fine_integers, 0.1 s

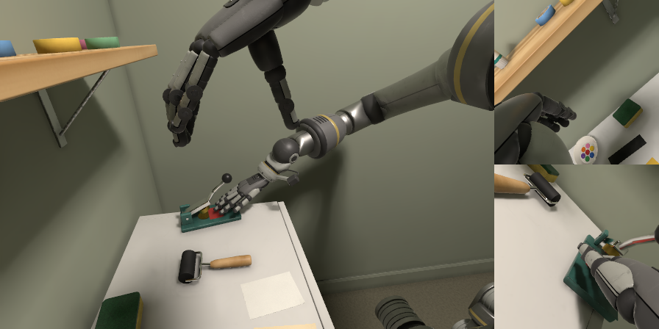R 573 -362 0, 14 3 -99, 97 18 14, 24, tips 47 87 63, 22 118 85, 4 129 85, -15 122 82, -33 102 73. L 598 -7 372, 0 0 -100, -100 0 0, 81, tips 13 10 103, 18 -89 104, 3 -90 105, -11 -90 102, -24 -88 86. Camera 609 222 445, -7 -89 -45, -99 10 -6
57327,-36201,-14,19531,23414,1704,2389,4705,8695,6296,2208,11791,8474,407,12896,8542,-1495,12184,8195,-3299,10204,7328,59752,-668,37222,22235,-22189,0,8060,1264,1031,10331,1772,-8902,10426,335,-8952,10525,-1054,-9011,10210,-2358,-8790,8573

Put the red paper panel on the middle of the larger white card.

57312,-36072,-129,19534,23419,1702,2400,4781,8655,6274,2243,12061,8114,413,12907,8529,-1511,12132,8203,-3331,10385,7100,59764,-644,37188,22233,-22189,-4,8060,1264,1031,10331,1772,-8902,10426,335,-8952,10525,-1054,-9011,10210,-2358,-8790,8573
